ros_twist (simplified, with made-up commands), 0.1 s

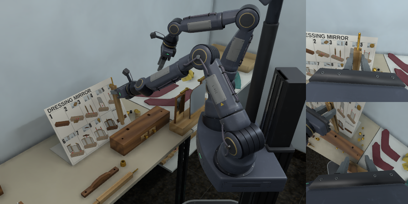R 349 -323 375, 32 -13 -94, -4 -99 12, 48. L 574 -241 276, 69 -59 -43, -65 -76 0, 21. Base. Camera 398 975 983, -1 -84 -54, -100 1 0

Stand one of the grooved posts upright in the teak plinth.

right_twist: {linear: {x: 0.000, y: 0.000, z: 0.000}, angular: {x: 0.00, y: 0.00, z: 0.00}}
right_gripper: {position: 0.048}
left_twist: {linear: {x: 0.017, y: -0.014, z: -0.062}, angular: {x: 0.00, y: 0.00, z: 0.00}}
left_gripper: {position: 0.000}
cmd_vel: {linear: {x: 0.000, y: 0.000}, angular: {z: 0.00}}
